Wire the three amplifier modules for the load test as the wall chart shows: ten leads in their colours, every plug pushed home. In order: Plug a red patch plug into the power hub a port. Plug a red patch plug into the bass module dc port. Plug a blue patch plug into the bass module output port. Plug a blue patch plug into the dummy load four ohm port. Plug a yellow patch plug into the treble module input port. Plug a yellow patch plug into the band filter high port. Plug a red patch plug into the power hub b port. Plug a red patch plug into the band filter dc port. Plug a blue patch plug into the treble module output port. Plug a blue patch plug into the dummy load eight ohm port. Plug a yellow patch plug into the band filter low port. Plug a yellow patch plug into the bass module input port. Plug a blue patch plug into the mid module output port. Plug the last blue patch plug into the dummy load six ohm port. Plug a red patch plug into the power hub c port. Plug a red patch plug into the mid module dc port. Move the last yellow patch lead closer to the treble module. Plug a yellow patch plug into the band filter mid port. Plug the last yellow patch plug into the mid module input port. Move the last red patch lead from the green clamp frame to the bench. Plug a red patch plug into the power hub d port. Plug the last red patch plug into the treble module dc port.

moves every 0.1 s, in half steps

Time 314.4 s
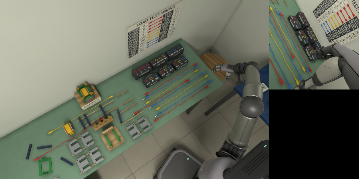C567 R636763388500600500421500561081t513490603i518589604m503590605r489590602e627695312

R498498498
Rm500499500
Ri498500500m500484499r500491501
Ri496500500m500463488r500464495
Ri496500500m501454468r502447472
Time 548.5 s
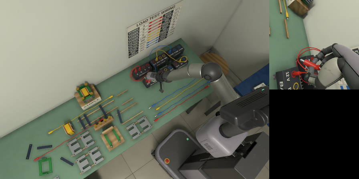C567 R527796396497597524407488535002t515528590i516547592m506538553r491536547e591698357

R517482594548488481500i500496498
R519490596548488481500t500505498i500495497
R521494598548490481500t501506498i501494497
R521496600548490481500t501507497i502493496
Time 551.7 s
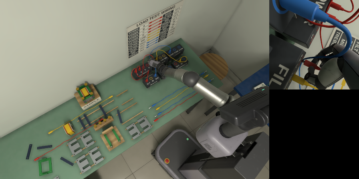C567 R536812446507547588401493511002t514528590i516547592m506538553r491536547e579734365

Rt501506498i501493496
Rt501507498i501492496
Rt501508497i501491496
Rt502509496i502491495m500500499
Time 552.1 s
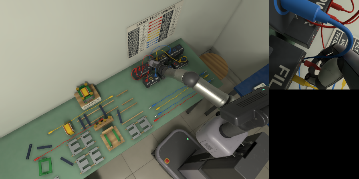C567 R536813446507547588401493511002t514528590i516547591m506538553r491536547e579734365

Rt502512495i502488493
R502504498500500502500t503517491i503484489
Rt503518490i502483488
R502510498500500504500
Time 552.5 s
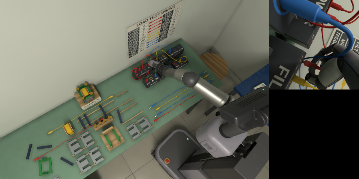C567 R536813446507547588401493511001t513529590i516547592m506538552r491536547e579734365

R500514496500500504500
R502516496500500504500i503482488
R506518496500500504500
R508520500498500504500
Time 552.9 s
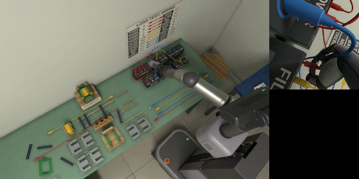C567 R536813446505547588401490511001t512529590i516546592m506538552r491536547e579735365

R508522502498500504500
R504524504
R502526502
hold
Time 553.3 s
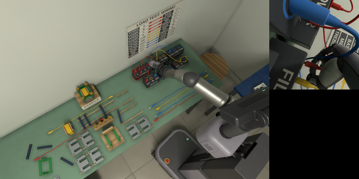C567 R536814447504547588401487511000t511529590i516546592m506538552r491536547e580737366

R502520500
hold
hold
hold
R504506498498500496500t503509496i502490495
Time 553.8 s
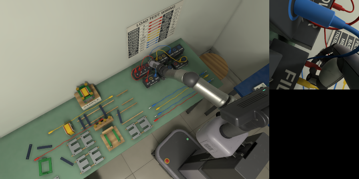C567 R536815447504547588401487511000t511529590i516546591m506538552r491536547e580737366

R504496498498500492500t500499500i500499500
R502494498498500490500t500498500i500501500
R502492500498500488500t500497500i500502500
R502492500500500492500t500497500i500503500
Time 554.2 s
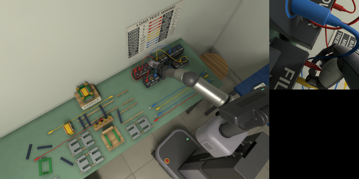C567 R537815447506548588401492511004t511526590i515548592m506538552r491536547e579736365

R502488496t501496501i500506500m500499502r500499502
R500480482t502499500i499506499m500499505r500499504e502476500
R498468468t503501500i499503500m499500506r500499504e502458494
R496444466m499500505r501499505e504436486
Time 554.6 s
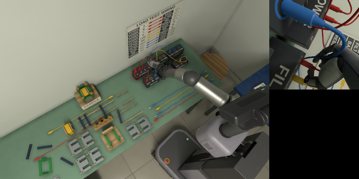C567 R537812445507548588401494511009t513524590i515554591m506537557r491535551e579732365

R498422468t502501500m500500505e514418488
R498396466494502502500m500499503r500499503e526396486
R501384460488506506500t501498500i500502500m500500502e534382478
R503400442478510514500t500498500m500500501r500500501
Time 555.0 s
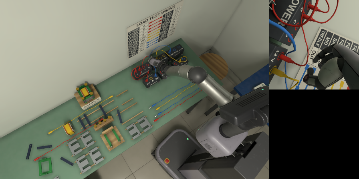C567 R537799440507550587401493512008t514525590i515555592m505536561r491534555e582718363

R505430424468514518500m500500501
R507464410460516523500
R507484406458518525500
R507496406458518527500
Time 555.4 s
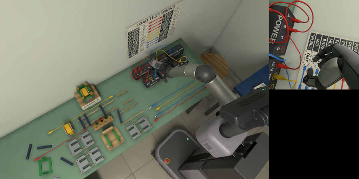C567 R538791426507568573404484524011t514523590i515556592m505536562r492534555e587704358

R507500406456520527500
R507504406456520527500
R507508408456520525500
R509512408456518525500
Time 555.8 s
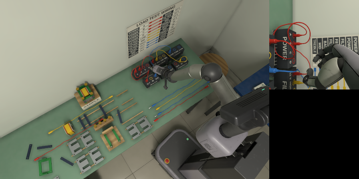C567 R539792411503583555410479538011t514523590i515556592m505536562r492534555e592698356

R509516412456518525500
R509520414456518527500
R509526414456518527500
R507532416456518527500
